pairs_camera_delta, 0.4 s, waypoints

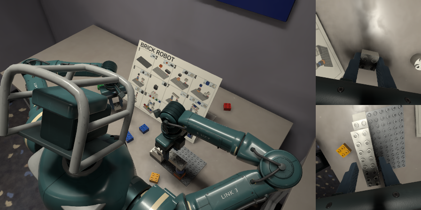R 47 167 840, 1 67 74, 69 -54 48, 42. L -193 0 1110, 2 68 74, -93 28 -23, 31. Base. Camera 856, -2 -67 -74

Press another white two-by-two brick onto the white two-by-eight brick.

R: position x=+92 y=-4 z=-38 rotation rx=-0.1 ry=+0.0 rz=+0.0 grip=+4 | L: position x=+62 y=+21 z=-93 rotation rx=-0.4 ry=-3.9 rz=-4.4 grip=-9 | base forward=+0 left=+0 turn_left=+0.0
